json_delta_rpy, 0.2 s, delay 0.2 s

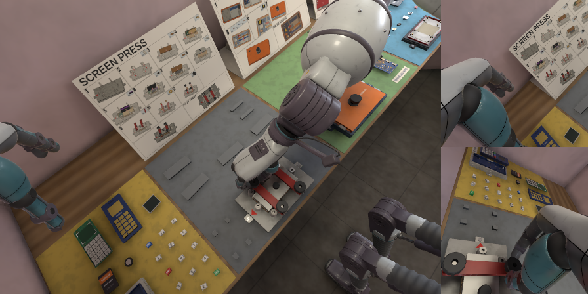R 524 277 71, -2 -1 -100, 42 91 -2, 10, tips 19 37 153, 24 80 155, 9 55 79. L 704 582 326, 0 0 -100, -95 30 0, 119, tips 21 14 152, 30 -130 154, 6 -130 154. Camera 395 442 648, 41 -26 -88, -68 -72 -10

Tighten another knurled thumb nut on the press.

{"right": {"position": {"x": 0.6, "y": -0.9, "z": -0.9}, "rotation": {"roll": 0.2, "pitch": 0.2, "yaw": -5.0}, "grip": 0.00, "thumb": {"thumb_x": 2.1, "thumb_y": -0.5, "thumb_z": -0.3}, "middle": {"middle_x": 0.0, "middle_y": 1.0, "middle_z": -0.9}}}
